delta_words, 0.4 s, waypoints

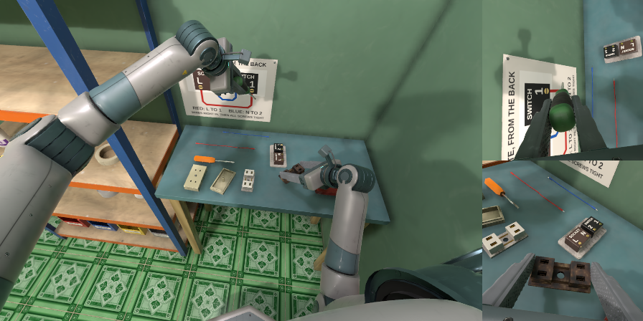R 191 635 499, -40 66 64, 85 1 53, 85. L -1 379 637, 35 72 60, 2 63 -77, 29. Base. Head -17 49. Camera 723, 0 76 65, 100 0 0

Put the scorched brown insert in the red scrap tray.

R right 163 down 3 near 8 cw 20 close 10 L right 0 tipaway 0 close 10 B500500500
